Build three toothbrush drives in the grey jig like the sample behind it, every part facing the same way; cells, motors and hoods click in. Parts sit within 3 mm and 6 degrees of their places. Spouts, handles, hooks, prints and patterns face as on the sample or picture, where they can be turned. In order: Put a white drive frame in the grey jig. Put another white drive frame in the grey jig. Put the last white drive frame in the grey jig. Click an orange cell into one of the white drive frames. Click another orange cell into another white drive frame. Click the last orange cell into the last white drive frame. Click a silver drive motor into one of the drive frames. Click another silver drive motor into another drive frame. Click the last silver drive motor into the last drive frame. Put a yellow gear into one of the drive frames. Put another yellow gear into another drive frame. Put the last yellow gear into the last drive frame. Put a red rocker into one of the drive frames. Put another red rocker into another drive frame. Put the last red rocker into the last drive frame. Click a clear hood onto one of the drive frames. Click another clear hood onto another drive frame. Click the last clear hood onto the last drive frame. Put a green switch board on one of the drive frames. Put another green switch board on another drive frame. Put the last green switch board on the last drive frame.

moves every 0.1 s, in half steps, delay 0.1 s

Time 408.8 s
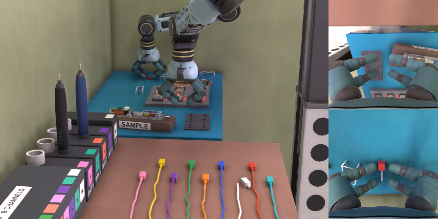C518 R483633772504598520401500517019t519482609i519518609m481518609r481482609e555561755 L510615619500600500401500512021t518518609i519481609m481482609r481518609e532528553

hold
Rt500505500i500495500m500495500r500504500
hold
Rt500505500i500495500m500495500r500505500
Rt500505500i500495500m500495500r500504500
Rt500499500i500500501m500495500r500504500
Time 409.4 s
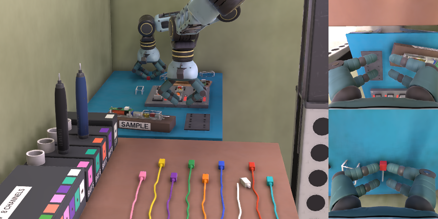C518 R483633772504598520401500517010t519487609i519513609m481513609r481486609e555561755 L510615619500600500401500512021t518518609i519481609m481482609r481518609e532528553

Rt500499500i500501500m500495500r500504501
Rm500495500r500504501
Rm500495500r500505500
Rr500505500
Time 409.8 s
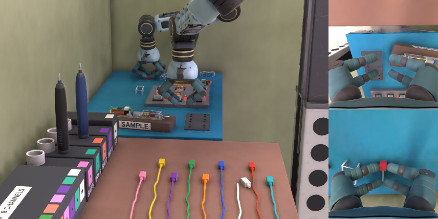C518 R483633772504598520401500517011t519486609i519514610m481507609r481491609e555561755 L510615619500600500401500512021t518518609i519481609m481482609r481518609e532528553

Rt500501499i500498499m500499499r500501499
Rt500503498i500495497m500497497r500503497
Rt500505497i500493495m500495495r500505495
Rt500504498i500494496m500495496r500505496
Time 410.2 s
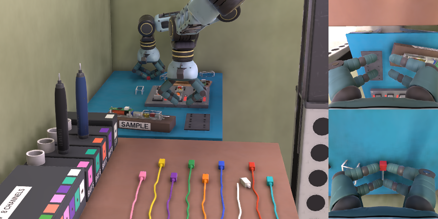C518 R483633772504598520401500517009t519487608i519512609m481506609r481493609e555561755 L510615619500600500401500512021t518518609i519481609m481482609r481518609e532528553

Ri500495497
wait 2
R506490494
R513478485
R534454463500498500500
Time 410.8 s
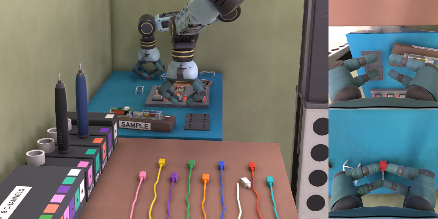C518 R483632772504598520401500517008t519488608i519512608m481505608r481493608e555561756 L510615619500600500401500512021t518518609i519481609m481482609r481518609e532528553

R555438436500496500500
R580442407500494500500
R595458386500494500500
R607478373500494500500
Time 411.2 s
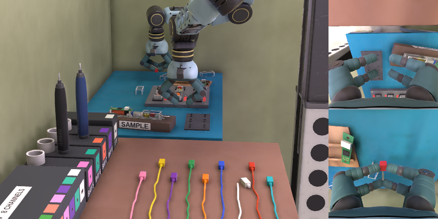C518 R493623760502598521401499514008t519488608i519512608m481505608r481493608e566563757 L510615619500600500401500512021t518518609i519481609m481482609r481518609e532528553

R609492367500494498500
R611504367500494498500
R609512369500494498500 L502500500
R603518378498496498500
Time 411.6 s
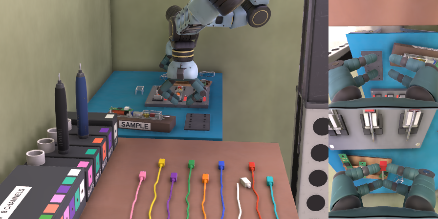C518 R514621735501598522401499510008t519488608i519512608m481505608r481493608e584567753 L511615619500600500401500512021t518518609i519481609m481482609r481518609e532528553

R592522390498496498500
R567522417498496498500
R544520446
R523516473
